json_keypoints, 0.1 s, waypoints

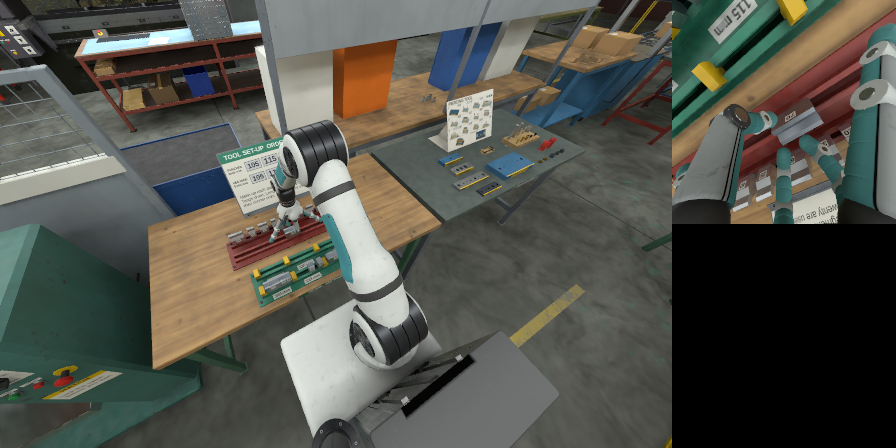R 621 21 93, -1 0 -100, 100 -1 -1, 38, tips 0 -26 147, 111 -36 131, 16 22 147, -16 22 147, -112 -37 130. Camera 9 151 877, 54 -30 -79, -49 -87 0
{"arm": {"points": [622.5, 21.7, 213.2, 592.5, 21.4, 93.5, 650.1, 21.1, 92.9], "thumb": [0.0, -26.5, 146.8], "index": [111.1, -36.0, 130.8], "middle": [16.0, 21.6, 146.5], "ring": [-16.1, 21.7, 146.5], "little": [-112.2, -36.6, 129.5]}}

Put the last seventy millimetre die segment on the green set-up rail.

{"arm": {"points": [638.1, 30.5, 211.2, 609.3, 30.3, 91.3, 666.3, 30.4, 91.1], "thumb": [0.0, -26.7, 145.9], "index": [113.5, -36.8, 128.4], "middle": [15.7, 21.5, 146.2], "ring": [-15.7, 21.5, 146.2], "little": [-112.9, -36.5, 128.8]}}
